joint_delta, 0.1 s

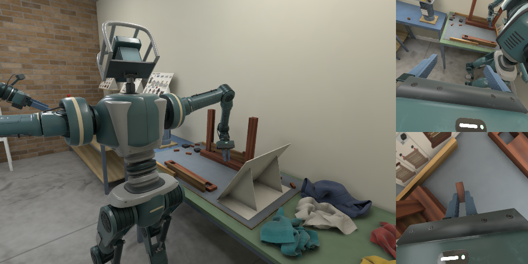R joints 47 120 -109 94 -69 64 -9, -31 -595 102, -43 25 -87, 51 86 0, 15. L joints 95 83 -74 106 150 -83 -61, 362 258 446, -3 -86 -51, -100 4 0, 110. Torso joints 400. Base. Camera -813 390 620, 71 -66 -26, -67 -74 3

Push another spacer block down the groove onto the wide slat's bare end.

R521492527449575566575485 L501499501499500499501500 T499 B500500500
